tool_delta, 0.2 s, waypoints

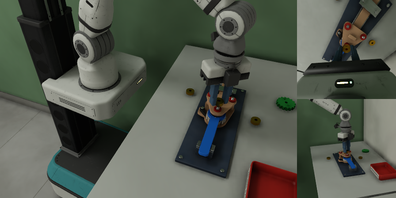R 186 465 540, 0 100 -1, 97 0 23, 25. Base. Camera 562, -1 65 76, 100 1 0

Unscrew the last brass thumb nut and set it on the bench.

R522489499500500552475 B500500500
